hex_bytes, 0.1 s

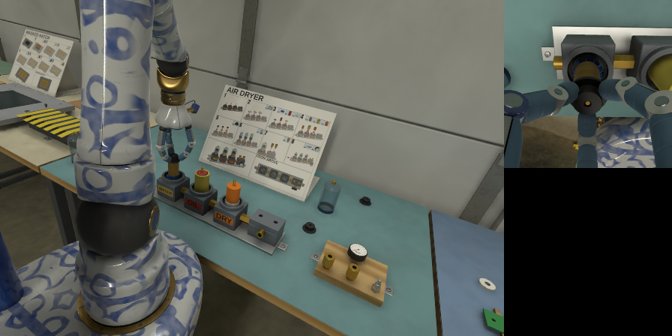R -172 371 694, 0 100 0, 54 0 -84, 23, tips 0 -18 146, 18 10 147, -18 9 146. Base. Camera 510, 6 48 87, 99 -13 0

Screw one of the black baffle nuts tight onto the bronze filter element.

8008008007FF800899F11800800800800800800800800800800800800
